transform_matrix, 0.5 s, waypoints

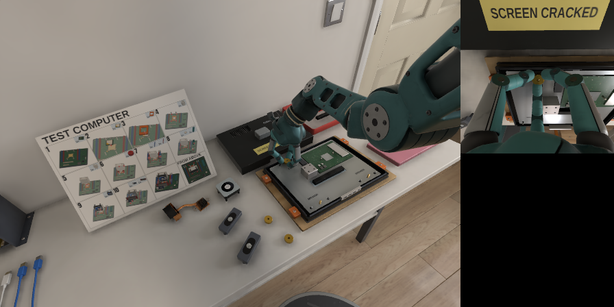R 409 270 40, 0 1 -100, 30 -95 -1, 16, tips 0 -15 152, 15 9 152, -16 9 153. Base. Camera -113 183 559, 65 36 -67, 37 -92 -13
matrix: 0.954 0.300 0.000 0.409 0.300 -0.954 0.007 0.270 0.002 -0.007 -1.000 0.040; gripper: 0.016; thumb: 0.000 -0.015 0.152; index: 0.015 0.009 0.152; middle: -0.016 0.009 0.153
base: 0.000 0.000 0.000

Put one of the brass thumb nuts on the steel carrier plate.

matrix: 0.951 0.308 -0.003 0.409 0.308 -0.951 -0.005 0.268 -0.004 0.004 -1.000 0.051; gripper: 0.023; thumb: 0.000 -0.018 0.152; index: 0.018 0.010 0.151; middle: -0.019 0.011 0.152
